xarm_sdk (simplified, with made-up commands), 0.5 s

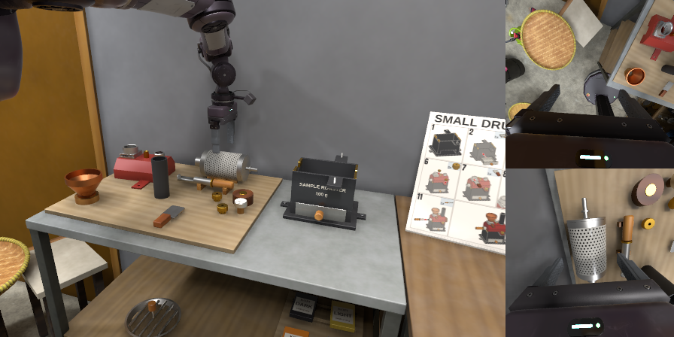R 613 -364 124, 0 0 -100, -96 28 0, 100. L 462 210 353, 0 0 -100, 0 -100 0, 110. Base. Camera -402 -496 439, 93 4 -36, 5 -100 2
right.set_servo_cartesian([612.5, -363.5, 123.5, 179.9, -0.1, -106.1])
right.set_gripper_position(776)
left.set_servo_cartesian([461.9, 210.4, 352.8, -179.9, 0.1, 0.0])
left.set_gripper_position(850)
base.move(0.0, 0.0, 0.0)

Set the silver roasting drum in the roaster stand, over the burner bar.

right.set_servo_cartesian([614.8, -364.4, 74.8, 180.2, 0.1, -106.0])
left.set_servo_cartesian([462.1, 210.8, 352.5, -180.0, 0.1, 0.0])
base.move(0.1, 0.0, 0.0)
